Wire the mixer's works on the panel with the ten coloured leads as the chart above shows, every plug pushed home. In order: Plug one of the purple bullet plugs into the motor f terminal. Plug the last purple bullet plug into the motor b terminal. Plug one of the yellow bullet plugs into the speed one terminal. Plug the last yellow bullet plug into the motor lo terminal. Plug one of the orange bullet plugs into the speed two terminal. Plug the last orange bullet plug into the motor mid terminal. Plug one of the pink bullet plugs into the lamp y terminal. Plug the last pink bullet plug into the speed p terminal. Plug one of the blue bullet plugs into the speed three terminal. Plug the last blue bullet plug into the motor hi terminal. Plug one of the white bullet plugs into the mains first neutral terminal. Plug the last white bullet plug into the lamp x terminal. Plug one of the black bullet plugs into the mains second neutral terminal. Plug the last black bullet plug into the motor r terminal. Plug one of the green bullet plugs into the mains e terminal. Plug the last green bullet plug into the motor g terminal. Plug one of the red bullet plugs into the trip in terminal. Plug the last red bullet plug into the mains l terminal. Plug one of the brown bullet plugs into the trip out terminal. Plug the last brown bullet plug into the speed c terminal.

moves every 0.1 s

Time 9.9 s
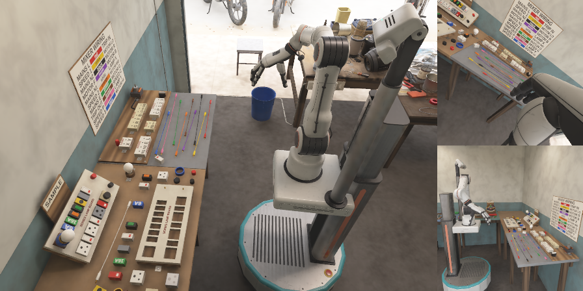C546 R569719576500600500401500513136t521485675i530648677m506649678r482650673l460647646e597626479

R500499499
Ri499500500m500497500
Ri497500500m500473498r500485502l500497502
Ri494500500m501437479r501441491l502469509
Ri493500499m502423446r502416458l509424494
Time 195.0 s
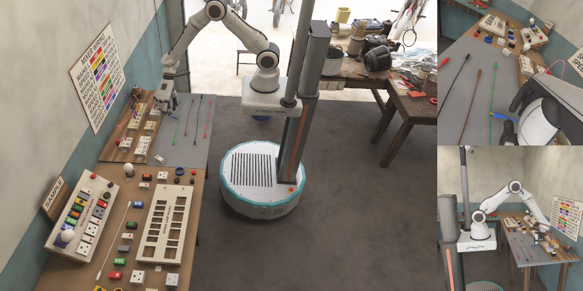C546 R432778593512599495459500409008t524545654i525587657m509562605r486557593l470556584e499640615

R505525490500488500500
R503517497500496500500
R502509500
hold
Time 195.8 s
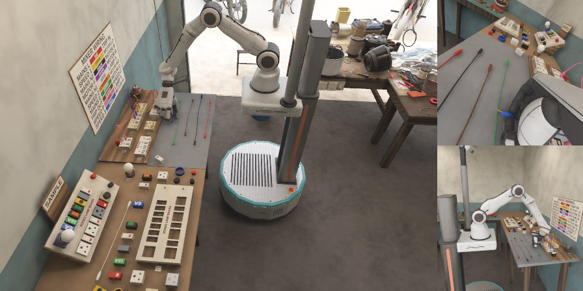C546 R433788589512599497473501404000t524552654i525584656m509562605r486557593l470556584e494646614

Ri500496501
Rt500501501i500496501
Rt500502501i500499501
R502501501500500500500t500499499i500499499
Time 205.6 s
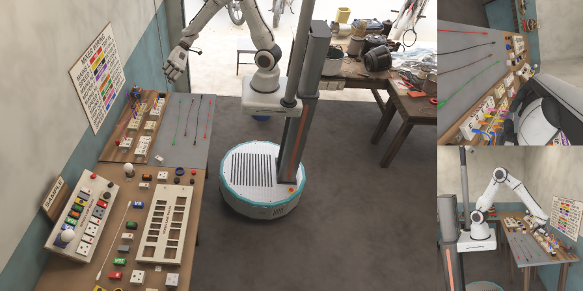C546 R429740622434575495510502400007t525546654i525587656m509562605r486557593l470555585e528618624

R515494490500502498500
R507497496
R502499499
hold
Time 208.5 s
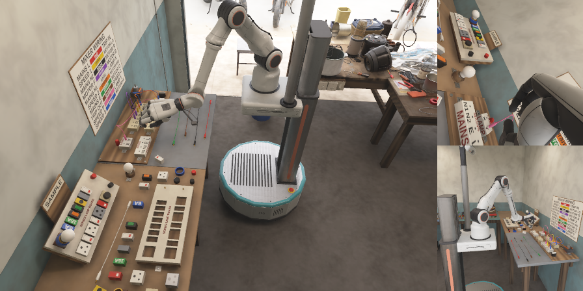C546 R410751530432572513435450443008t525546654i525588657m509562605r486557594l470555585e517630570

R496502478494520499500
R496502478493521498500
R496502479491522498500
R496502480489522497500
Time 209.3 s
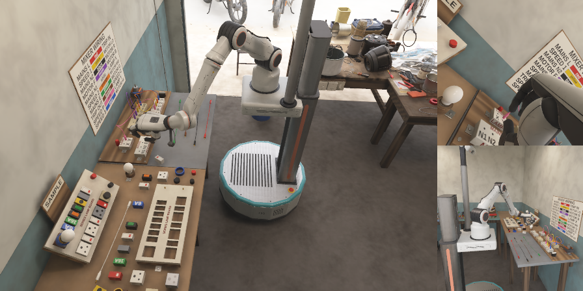C546 R406755512456587523413453512008t525546654i525588657m509562605r486557594l470555585e517644551

R496502485481522489500
R495502486480521488500
R496503488481518489500
R498504489483514490500
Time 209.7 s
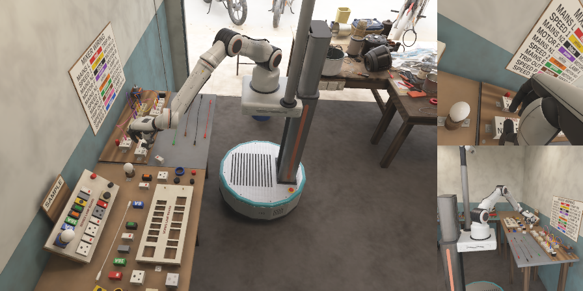C546 R405757503479598505418480554008t525546654i525588657m509562605r486557594l470555585e513650549

R498505489489509493500
R497507489496504497500
R499506493
hold
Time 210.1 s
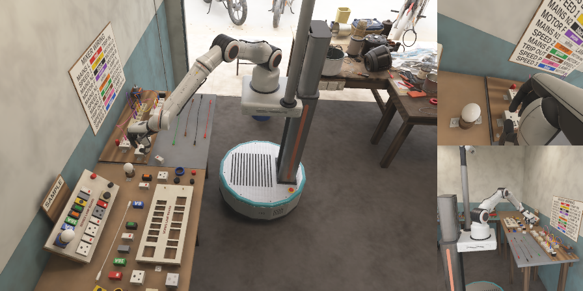C546 R404760498485599496423491563008t525546654i525588657m509562605r486557594l470555585e510656548

hold
hold
R501499501499500500500
hold
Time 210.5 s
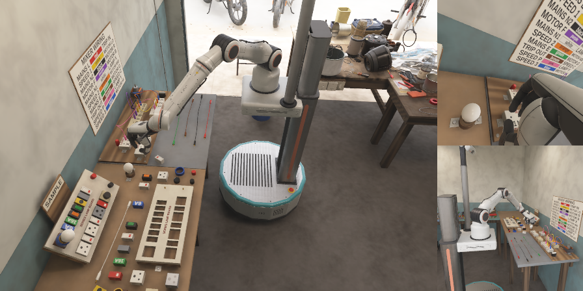C546 R404760498485599496422491562008t525546654i525588657m509562605r486557594l470555585e510656548

B500502500
B500507500
B500514500
B500522500
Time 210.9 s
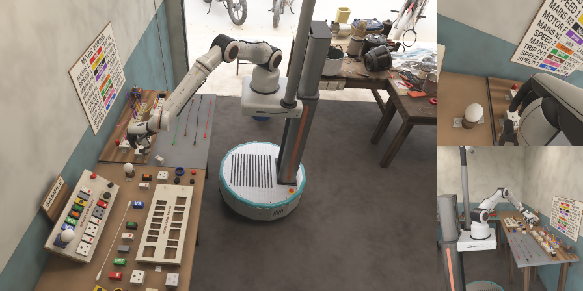C546 R403760496485599495422491563008t525546654i525588657m509562605r486557594l470555585e510656545

B500530500
B500537499
B500542499
B500548499
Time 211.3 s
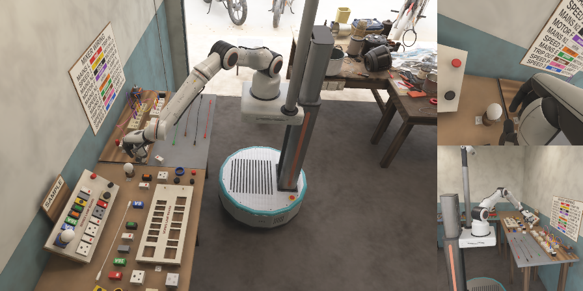C546 R402760480485599495423491563008t525546654i525588657m509562605r486557594l470555585e508656530

B501553500
B501559500
B500563499
B500566499
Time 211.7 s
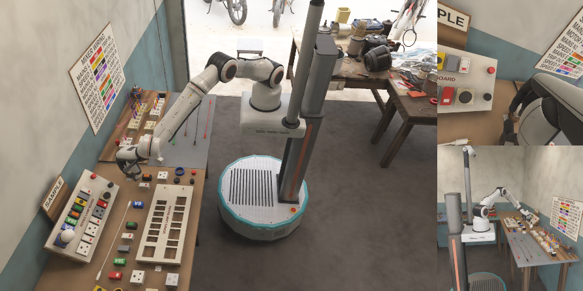C546 R399760455485599495423491563008t525546654i525588657m509562605r486557594l470555585e506656504

R502498501 B500568499
B500569499
B500570499
B500570500
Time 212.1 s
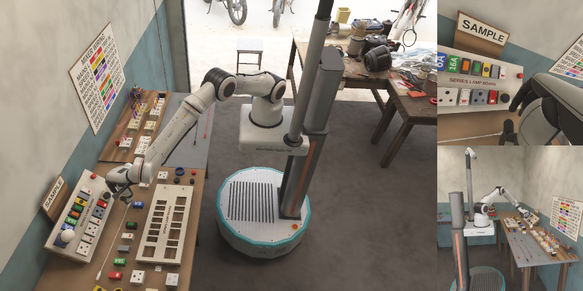C546 R396760425485599496423491563008t525546654i525588657m509562605r486557594l470555585e503655474

B500570500
B501568499
B501565499
B500562499
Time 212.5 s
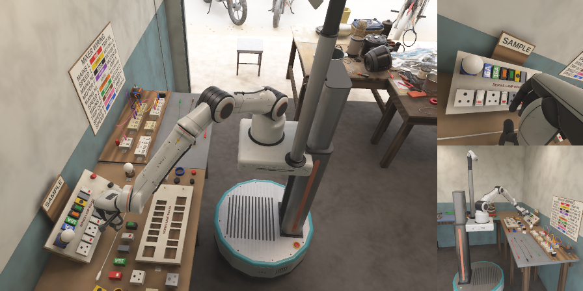C546 R393760395485599496423491563008t525546654i525588657m509562605r486557594l470555585e500655445

B500558499
B500554499
B500548500
B500541500
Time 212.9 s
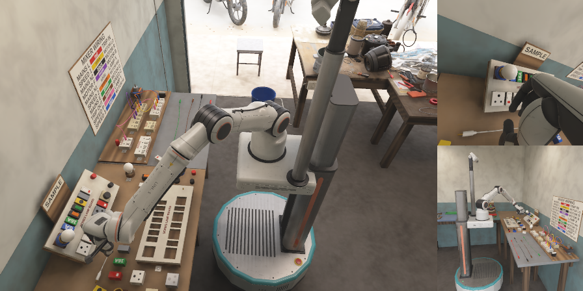C546 R391760372485599496423491563008t525546654i525588657m509562605r486557594l470555585e497655421

B500535500
B500528500
B500521500
B500514499
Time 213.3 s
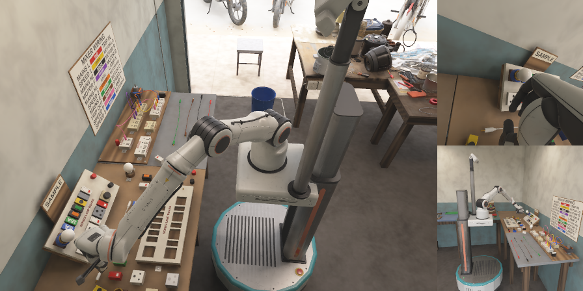C546 R389760359485599496423491563008t525546654i525588657m509562605r486557594l470555585e496655408

hold
hold
hold
hold
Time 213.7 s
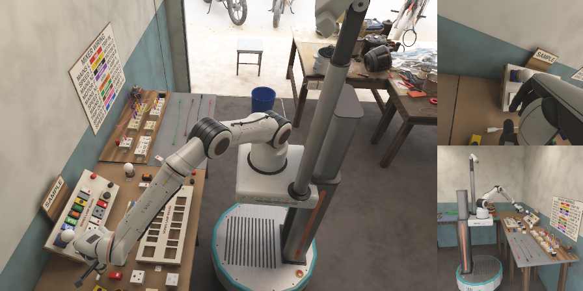C546 R389760358485599496423491564008t525546654i525588657m509562605r486557594l470555585e496655407

hold
R501507500
R500515500499500501500
R500524500498500502500
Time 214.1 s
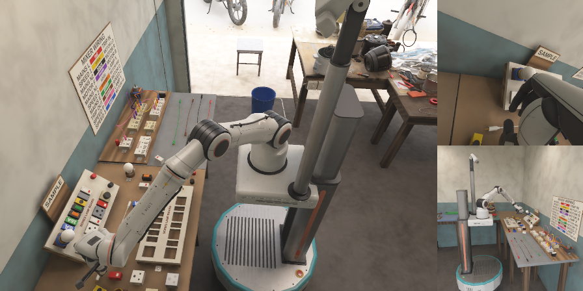C546 R389764358485599495423491564008t525546654i525588657m509562605r486557594l470555585e495657406

R500528501497499503500
R500531501496499503500
R500530500496499504500
R501529501497500503500
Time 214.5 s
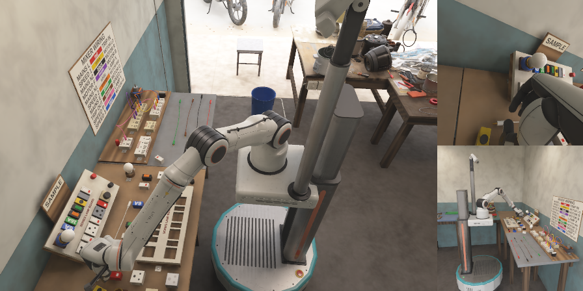C546 R388777357481598491423491563008t525546654i525588657m509562605r486557594l470555585e493663405

R501527501498500502500
R500521501
R501513500
R501505500
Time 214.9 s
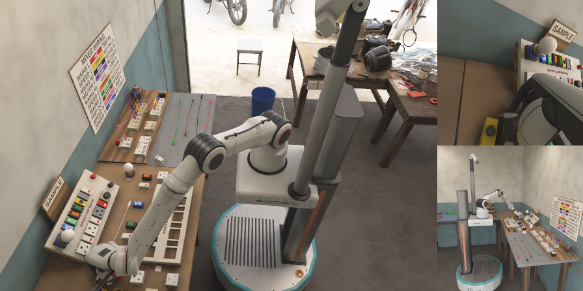C546 R388787357480597489423491563007t524547654i525588657m509562605r486557594l470555585e492668403

Rt500499501
hold
Rt500498502
hold
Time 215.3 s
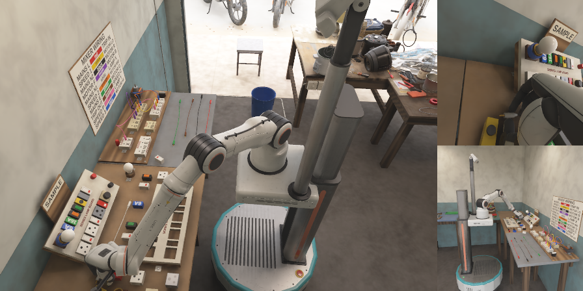C546 R388787357480597488423491563006t524547653i525588657m509562605r486557594l470555585e492668403

Rt500497503
hold
R501501501
hold
R502502501t501497503
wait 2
Rt500503501i500495500
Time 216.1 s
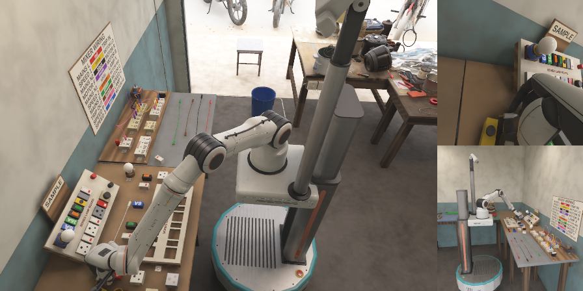C546 R388787357480597488423491563007t524547655i525588657m509562605r486557594l470555585e492668404

Rt500504500
R501503500t500504500i500495500
Rt500503500i501494500
hold
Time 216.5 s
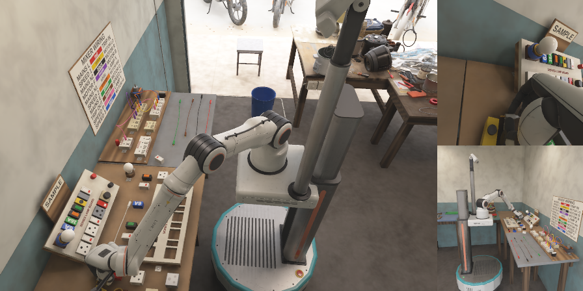C546 R388787356480597488423491563000t524551654i525582657m509562605r486557594l470555585e492668403

Rt500502501i500498500
Rt500498500i500499499
Rt500500499i500497498m500500499r500500499l500500499
Rt501502499i501495497m500499495r500500496l501500496
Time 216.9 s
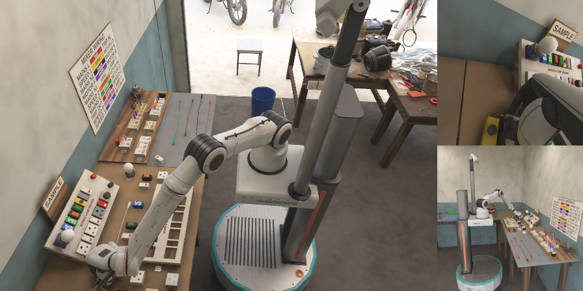C546 R388787356480597489423491563000t524551653i526580657m509562605r486557593l470555584e492669403

hold
R501500502m500500495r500500496l501501496
R501497502t500503500i500498500m500500495r500500496l501501496
R501494502r500500496
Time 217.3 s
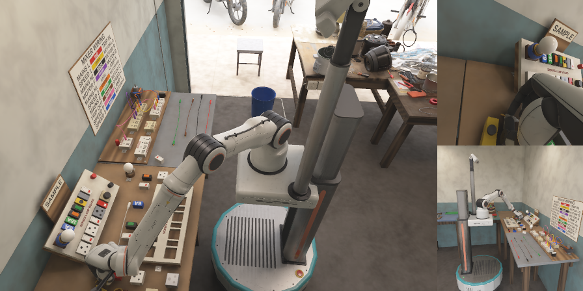C546 R388787357480597489423491563000t525551654i526577656m509562598r486557588l470556579e492668403

R501492501t500503499m500500496r500501496l500501497
R501489501t500502500m500500496r499501496l500501497
R501487501i500498500m500501497r499502498
R501485500m500501500l500501500
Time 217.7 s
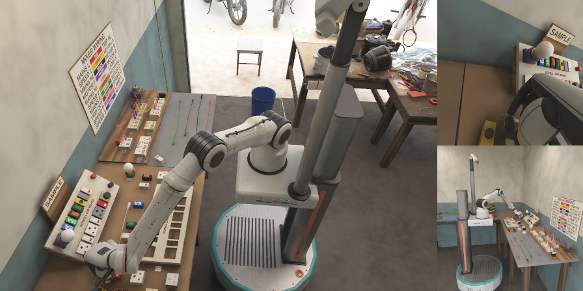C546 R388783357479597489423491563000t525552654i526578657m509562593r486558584l470557576e493665404

R501484500m500501502r500501501l500500501
R501485500
hold
hold
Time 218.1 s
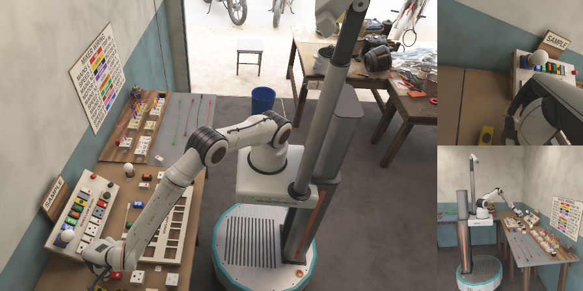C546 R388778357479597489423491563000t525552654i526578657m509563595r486559585l469558576e493662405

Rt500503499i500497499m500500501r500500501l501500501
hold
hold
hold
R501498502
